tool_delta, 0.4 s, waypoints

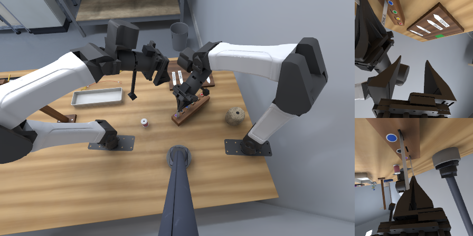R 10 527 284, -56 63 -54, 68 -1 -73, 0. L -53 428 384, 72 54 44, -53 1 85, 60. Camera 623, 0 91 42, 100 0 0

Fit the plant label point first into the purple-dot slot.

R500498500501500499540 L500500500
